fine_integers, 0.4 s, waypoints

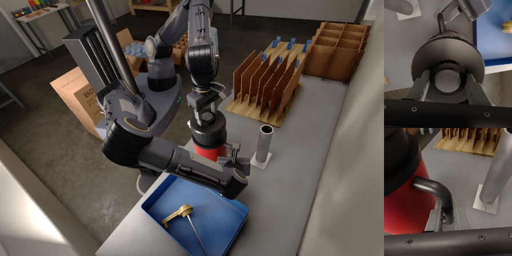R 494 -211 880, -9 82 -57, 99 10 0, 16. L 392 -176 1048, 0 0 -100, -57 -82 0, 57. Base. Camera 548 -658 1536, -29 62 -72, 95 28 -14
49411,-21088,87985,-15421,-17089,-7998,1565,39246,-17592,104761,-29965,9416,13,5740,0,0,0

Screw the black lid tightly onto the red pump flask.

49424,-21093,87987,-15576,-17079,-8017,27,39315,-17508,104717,-26818,16359,40,4774,-17,-20,0
